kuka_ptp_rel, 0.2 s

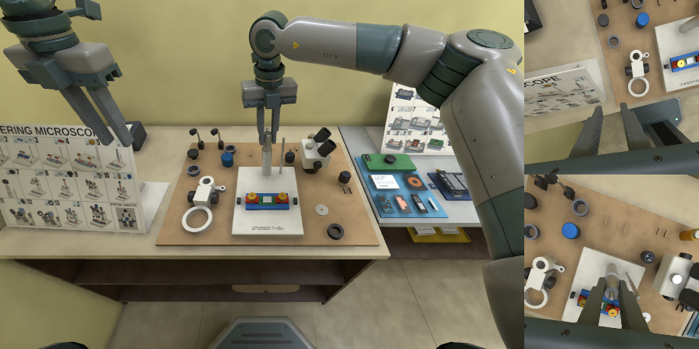R joints 100 17 -90 90 -81 92 63, 612 -14 184, 0 0 -100, 19 -98 0, 24. L joints 118 57 -89 120 115 -103 -120, 467 297 300, 0 0 -100, -11 -99 0, 32. Torso joints 617. Base. Head 0 48. Camera 135 2 560, 67 0 -74, 0 -100 0

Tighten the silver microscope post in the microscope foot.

R: PTP_REL {A1 1.06, A2 -0.05, A3 -1.56, A4 -0.03, A5 0.94, A6 -1.22, A7 24.09}
R: GRIP(13.3)
